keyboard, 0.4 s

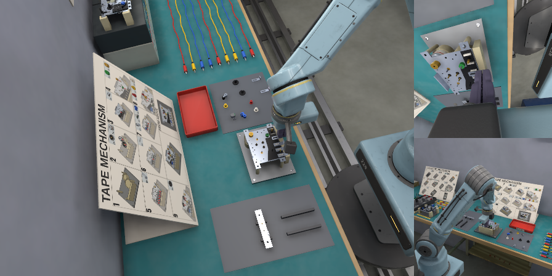R 118 714 432, 0 100 0, 98 0 21, 1. Camera 791, -10 85 51, 99 12 0

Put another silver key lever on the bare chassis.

> f4 k1 x1
